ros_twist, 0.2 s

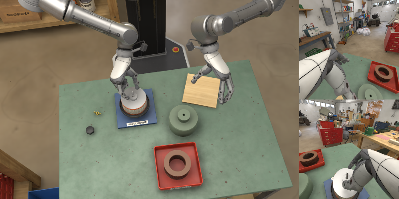R 622 -162 154, 37 29 -88, 62 -78 -1, 27, tips 14 21 134, 17 80 136, 7 47 74, -11 45 64. L 721 111 238, 31 -34 -89, -73 -68 0, 104, tips 8 15 130, 24 -113 135, 7 -118 133, -11 -118 128. Base. Camera 1233 -156 1236, -46 5 -89, 17 98 -4

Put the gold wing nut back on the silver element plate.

right_twist: {linear: {x: -0.001, y: -0.021, z: 0.092}, angular: {x: -0.05, y: 0.04, z: 0.07}}
right_gripper: {position: 0.028}
right_thumb: {thumb_x: 0.000, thumb_y: 0.000, thumb_z: 0.000}
right_index: {index_x: 0.000, index_y: 0.000, index_z: 0.000}
right_middle: {middle_x: 0.000, middle_y: 0.002, middle_z: 0.014}
right_ring: {ring_x: 0.000, ring_y: -0.006, ring_z: 0.018}
left_twist: {linear: {x: 0.000, y: 0.000, z: 0.000}, angular: {x: 0.00, y: 0.00, z: 0.00}}
left_gripper: {position: 0.104}
left_thumb: {thumb_x: 0.000, thumb_y: 0.000, thumb_z: 0.000}
left_index: {index_x: 0.000, index_y: 0.000, index_z: 0.000}
left_middle: {middle_x: 0.000, middle_y: 0.000, middle_z: 0.000}
left_ring: {ring_x: 0.000, ring_y: 0.000, ring_z: 0.000}
cmd_vel: {linear: {x: 0.000, y: 0.000}, angular: {z: 0.00}}
